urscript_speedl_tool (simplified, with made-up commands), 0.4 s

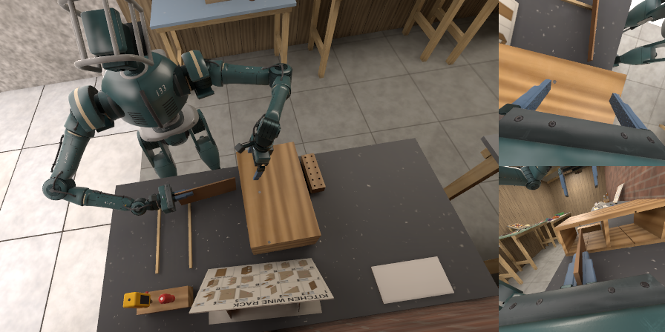R -333 982 423, 95 8 30, 30 2 -95, 5. L -54 847 475, -29 96 -5, -17 0 99, 110. Base. Camera 1105, -7 87 48, 100 8 0

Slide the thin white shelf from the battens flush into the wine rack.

right: speedl(in_tool([-0.010, 0.000, 0.009, 0.01, 0.00, -0.01]), a=5)
right: rq_move(255)
left: speedl(in_tool([0.000, 0.000, 0.000, 0.00, 0.00, 0.00]), a=5)
left: rq_move(0)
set_base([0.000, 0.000, 0.000])
